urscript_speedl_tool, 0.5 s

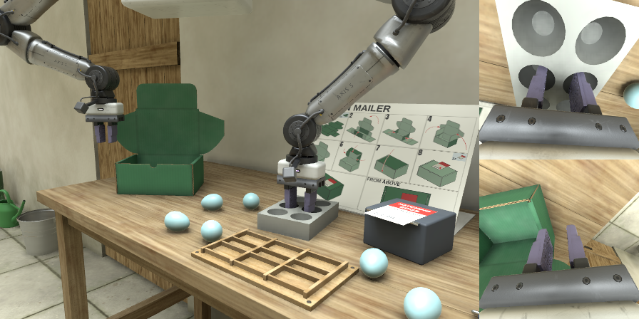R -393 130 1057, 0 100 0, -100 0 9, 24. L 137 251 783, 0 100 0, -83 0 56, 34. Base. Camera 291, 0 18 98, 100 0 0

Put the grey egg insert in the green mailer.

speedl(in_tool([0.000, 0.000, 0.000, 0.00, 0.00, 0.00]), a=5) # right
rq_move(191) # right
speedl(in_tool([0.000, 0.001, -0.079, 0.00, 0.00, 0.00]), a=5) # left
rq_move(173) # left
set_base([0.000, 0.000, 0.000])
